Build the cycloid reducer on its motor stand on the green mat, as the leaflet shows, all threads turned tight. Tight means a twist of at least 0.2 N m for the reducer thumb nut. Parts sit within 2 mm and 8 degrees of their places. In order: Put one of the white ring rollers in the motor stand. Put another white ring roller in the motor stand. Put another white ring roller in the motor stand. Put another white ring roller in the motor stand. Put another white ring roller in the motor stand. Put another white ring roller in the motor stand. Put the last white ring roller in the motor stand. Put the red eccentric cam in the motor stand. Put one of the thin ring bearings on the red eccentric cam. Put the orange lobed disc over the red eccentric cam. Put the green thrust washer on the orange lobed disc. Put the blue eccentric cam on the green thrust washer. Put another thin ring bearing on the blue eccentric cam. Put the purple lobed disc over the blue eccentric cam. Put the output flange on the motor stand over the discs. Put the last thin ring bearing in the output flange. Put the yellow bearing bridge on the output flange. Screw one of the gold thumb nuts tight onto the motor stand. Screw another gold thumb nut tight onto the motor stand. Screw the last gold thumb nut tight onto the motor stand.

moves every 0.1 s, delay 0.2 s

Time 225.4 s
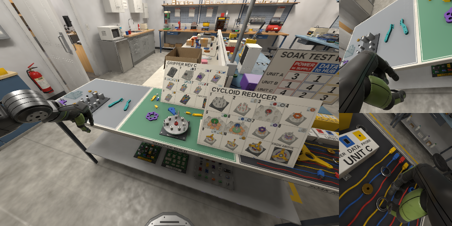C542 R695615311502600501599498490009t516533623i523557624m506557624r490543557l478542551e634556245 L414594330500600500514500401012t515472625i515434626m506456574r490460566l479461559e368555248 E500541

Rt500505500i500495500m500495500
Ri500495500m500495500
Rt500505500i500495500m500496500
Rt500502500i501499500m500497500
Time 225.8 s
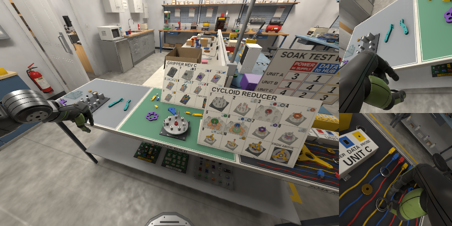C542 R695615311502600501599498490004t515535624i524554626m506554625r490540566l479539560e634556244 L414594330500600500514500401012t515472625i515434626m506456574r490460566l479461559e368555248 E500541

Rt499491502i501513503m499493494
Rt500473503i499533503m498487477
Rt500462501i495542501m499489460
Rt501461497i492539496m500498459
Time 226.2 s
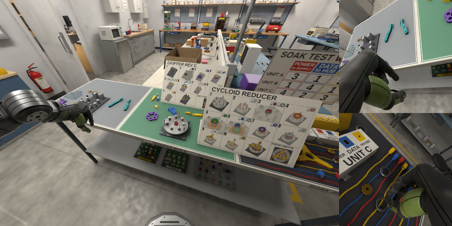C542 R695615311502600501599498490004t515534625i525558627m506547622r490540566l479539560e634556244 L414594330500600500514500401012t515472625i515434626m506456574r490460566l479461559e368555248 E500541

Rt501474496i494525495m501505473
Rt500485497i495513496m501505489
Rm501502496
Ri498502499
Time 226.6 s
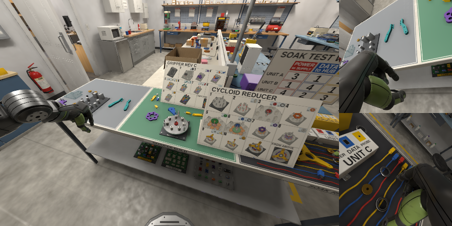C542 R695615311502600501599498490065t515492624i517602625m505542577r490540566l479539560e634556245 L414594330500600500514500401012t515472625i515434626m506456574r490460566l479461559e368555248 E500541

hold
R499499499t500510501i500490501
R498501498t500516501i500485502
R497503497t500515499i500484497
R497504497500500501500t500511494i500487490
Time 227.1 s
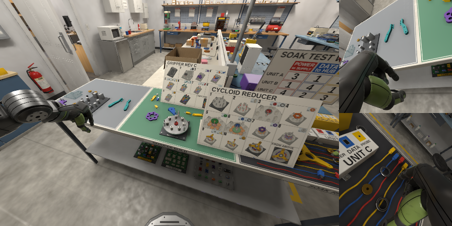C542 R694615311502600501599498490063t515493624i515600625m506543574r490540566l479539560e634556245 L414594330500600500514500401012t515472625i515434626m506456574r490460566l479461559e368555248 E500541

R497504497t501511487i501487482
R497504498t501510484i501491486
R497504498t500504491i500497493
R497504497t499501496i499501500
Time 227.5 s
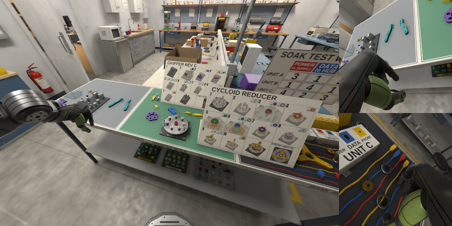C542 R693617310501600501599499490035t516511616i516579612m506543574r490540566l479539560e634557244 L414594330500600500514500401012t515472625i515434626m506456574r490460566l479461559e368555248 E500541

R497504497499500501500t499503499i500498499m500500499r500500499l500501499
R497503498t500503497i500499499m500501500r501500500l500501500
R496503498t500502500i500498499
R496504497t501500499i500501500m500500501l500500501
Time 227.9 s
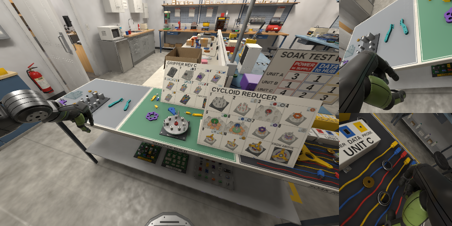C542 R693620310500600500600500490030t515515609i516577608m506543574r490540566l479539559e634557243 L414594330500600500514500401012t515472625i515434626m506456574r490460566l479461559e368555248 E500541

R497503498
Rr499500500
Rt500500499
hold
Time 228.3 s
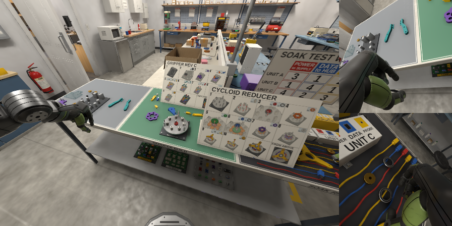C542 R691622309500600500600500490029t516516607i516577608m506543575r491540566l479539560e634557243 L414594330500600500514500401012t515472625i515434626m506456574r490460566l479461559e368555248 E500541

hold
R502505501
R505512503
R505515504
R504515503
R502512501
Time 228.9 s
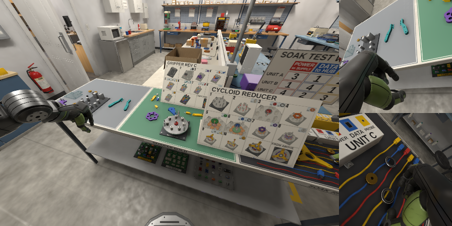C542 R693625310500600500600500490029t516516607i516578608m506543575r490540566l478539560e634557245 L414594330500600500514500401012t515472625i515434626m506456574r490460566l479461559e368555248 E500541

R500508499
R499504499
hold
hold
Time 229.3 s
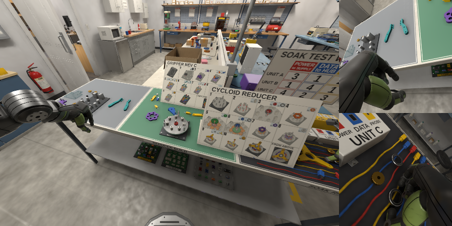C542 R694631311500600500600500490029t516516607i516578608m506543575r490540566l478539560e633558248 L414594330500600500514500401012t515472625i515434626m506456574r490460566l479461559e368555248 E500541

hold
hold
R499499499
R499500499
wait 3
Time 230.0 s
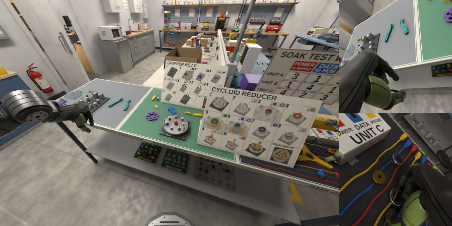C542 R694631311500600500600500490029t516516607i516578608m506543575r490540566l478539560e633558249 L414594330500600500514500401012t515472625i515434626m506456574r490460566l479461559e368555248 E500541

R499500499
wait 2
R501500499t500505500i500495500
R501499498
Ri501495500
R500499499t501503500i501495500
Ri501495500
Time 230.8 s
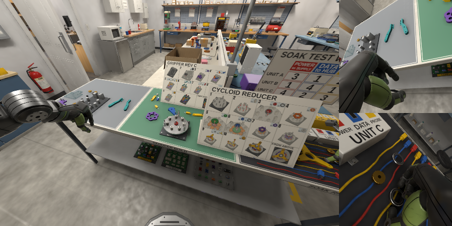C542 R694632311500600500600500490024t516520607i516574608m506543575r490540566l478539560e634558249 L414594330500600500514500401012t515472625i515434626m506456574r490460566l479461559e368555248 E500541

Ri500495500
Rt500501500i500495501
Ri499500500
Rt500502499i500499499m500500499r500500499l501500499
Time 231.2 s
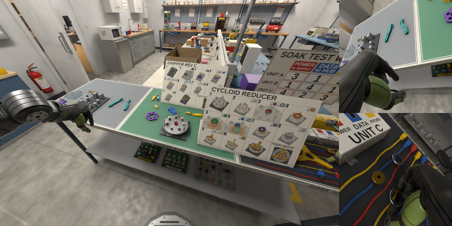C542 R694632310500600500600500490019t517522607i517569607m506543575r490540566l478539560e633558249 L414594330500600500514500401012t515472625i515434626m506456574r490460566l479461559e368555248 E500541

Rt500503498i500497498m500500497r500500497l501500497
hold
R499497499t500503499i501495499m500500497r500500497
R499495499m500500497r500500497l500500498
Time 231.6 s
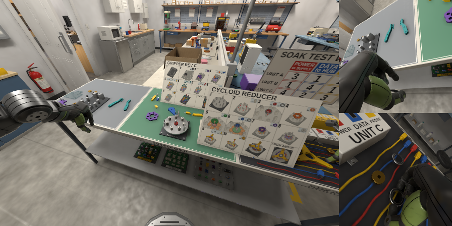C542 R694632310500600500600500490017t517524606i517568607m506543573r490540564l479539558e633558249 L414594330500600500514500401012t515472625i515434626m506456574r490460566l479461559e368555248 E500541

R499493499m500500497l500500498
R499492500m500500497r500500497l501500498
R500489500m500500497r500501497l501501498
R500486499
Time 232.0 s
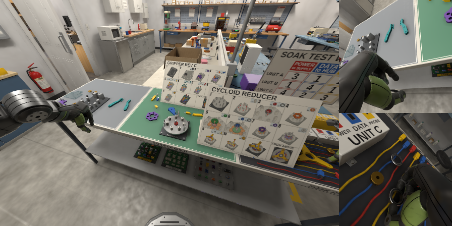C542 R694630310500600500599500490016t517524606i517568608m506543569r490540561l479540556e633558248 L414594330500600500514500401012t515472625i515434626m506456574r490460566l479461559e368555248 E500541

R499484499m500500497l500501498
R498481500
R499479499m500501498r500501499
R500480499
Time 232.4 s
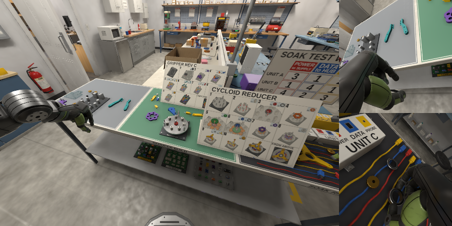C542 R694624311500600500600500490016t517525606i517568608m506544566r490540559l479541553e634558247 L414594330500600500514500401012t515472625i515434626m506456574r490460566l479461559e368555248 E500541

R499487500
hold
Rr500501499
hold
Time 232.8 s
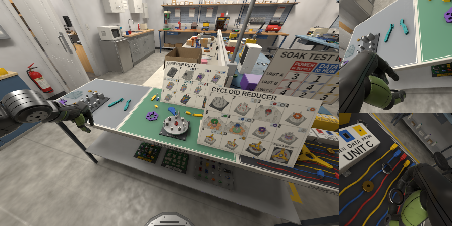C542 R694618311500600500600500490017t517525606i517568608m506544565r490541558l479541553e634557245 L414594330500600500514500401012t515472625i515434626m506456574r490460566l479461559e368555248 E500541

hold
R499498499
hold
R499497499
R499495499
R499493499
R498491499
R494483499500498500500
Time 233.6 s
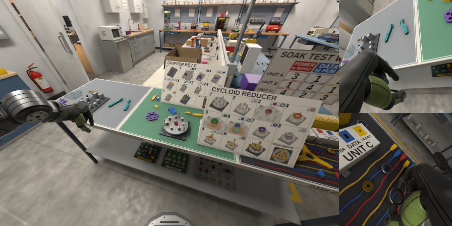C542 R694618310500600500600500490017t517525606i517568608m506544565r490542557l479541553e634557245 L414594330500600500514500401012t515472625i515434626m506456574r490460566l479461559e368555248 E500541

R487476498500494500500
R474472495500489500500
R463473493500484500500
R458474493501482501500
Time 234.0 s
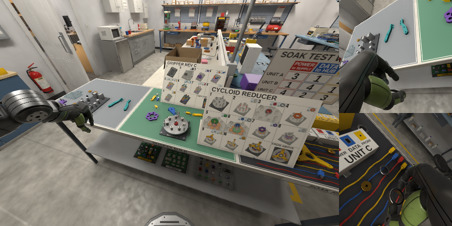C542 R692611310500600500600500494017t517525606i517568608m506544565r490542557l479541553e634556241 L414594330500600500514500401012t515472625i515434626m506456574r490460566l479461559e368555248 E500541

R457475493501481501500e497512470
R458477494500481501500
R457478495500481501500
R456479496500482501500
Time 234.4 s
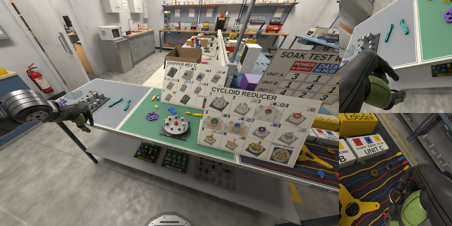C542 R675600308501600501598499520017t517525606i517568608m506544565r490542557l479541553e635560227 L414594330500600500514500401012t515472625i515434626m506456574r490460566l479461559e368555248 E500541

R453480497500483501500
R450486502500486501500
R447493507500489501500
R445498511500492501500
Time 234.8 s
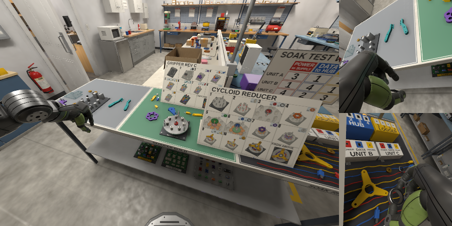C542 R656591306500600502589499546017t517525606i517568608m506544565r490542557l479541553e634563219 L414594330500600500514500401012t515472625i515434626m506456574r490460566l479461559e368555248 E500541

R446501513500494501500
R447502514500495501500
R447503513499496501500
R447502513500496501500
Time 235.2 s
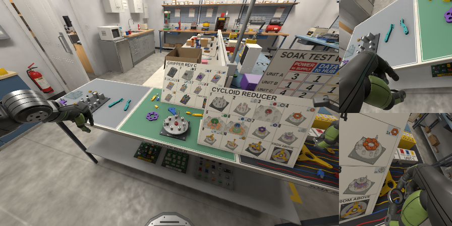C542 R633590310500600502582499557017t517525606i517568608m506544565r490542557l479541553e634561223 L414594330500600500514500401012t515472625i515434626m506456574r490460566l479461559e368555248 E500541

R447502513500495501500
R447502513500495501500
R447502513500495501500e493483544
R447502513500495501500
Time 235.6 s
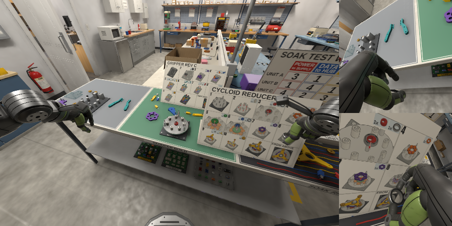C542 R610591315499600502578499562017t517525606i517568608m506544565r490542557l479541553e635556237 L414594330500600500514500401012t515472625i515434626m506456574r490460566l479461559e368555248 E500541

R448501513500495500500
R448502512500495500500
R448502512500496501500
R448502512500496501500e470486550
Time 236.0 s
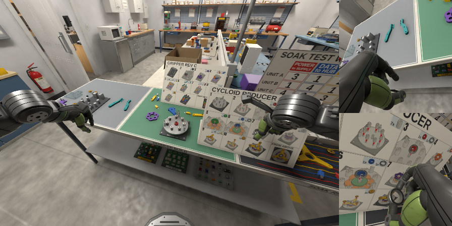C542 R586592321499600502574499568017t517525606i517568608m506544565r490542557l479541553e631548258 L414594330500600500514500401012t515472625i515434626m506456574r490460566l479461559e368555248 E500541

R448502512500495501500e468487546
R448501512501495501500e465490543
R449502512501495501500e462494540
R451503515500493500500e461497536
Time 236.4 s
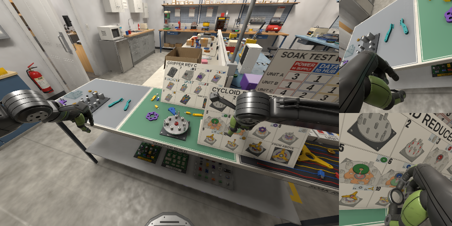C542 R563593327499600502569499572017t517525606i517568608m506544565r490542557l479541553e618542280 L414594330500600500514500401012t515472625i515434626m506456574r490460566l479461559e368555248 E500541

R452504520500491500500e462498531
R455505526501489501500
R459506531501487501500
R463507534501484501500
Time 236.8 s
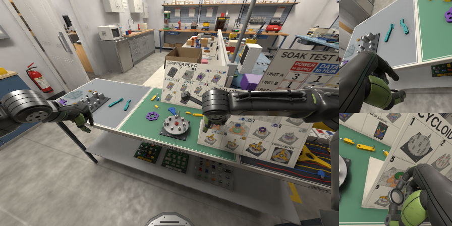C542 R541595334499600502561499579017t517525606i517568608m506544565r490542557l479541553e601540296 L414594330500600500514500401012t515472625i515434626m506456574r490460566l479461559e369555247 E500541

R464508536501483501500
R466509537502483501500e476507512
R467512536502484501500e476509511
R475521528501487501500e480513509
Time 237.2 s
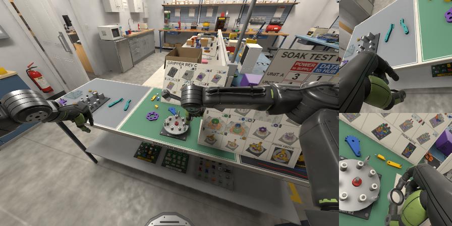C542 R523598349498600502542499591017t517525606i517568608m506544565r490542557l479541553e588543304 L415594330500600500514500401012t515472625i515434626m506456574r490460566l479461559e369555247 E500541

R483529520501490501500
R493528510
R500522502
R503512499
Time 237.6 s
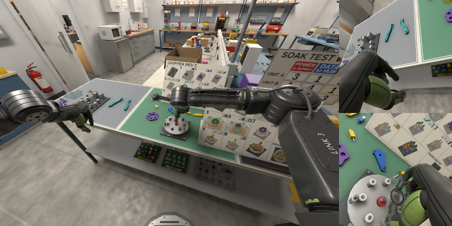C542 R511607362497600502524499597017t517525606i517568608m506544565r490542557l479541553e579548308 L415594330500600500514500401012t515472625i515434626m506456574r490460566l479461559e369555247 E500541

hold
hold
hold
hold
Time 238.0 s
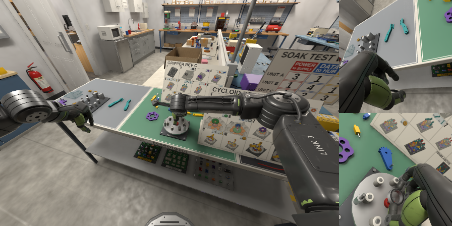C542 R510614362496600502522498597017t517525606i517568608m506544565r490542557l479541553e578552309 L415594330500600500514500401012t515472625i515434626m506456574r490460566l479461559e369555247 E500541

hold
R503499499
R503499499
hold
R501499499
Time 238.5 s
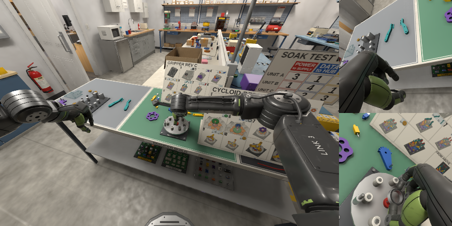C542 R511614363496600503523498597017t517525606i517568608m506544565r490542557l479541553e578552309 L415594330500600500514500401012t515472625i515434626m506456574r490460566l479461559e369555247 E500541

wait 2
R501501497502499500500
R501503496
R501504496502500501500
R501503498503500502500
R502503498503500502500
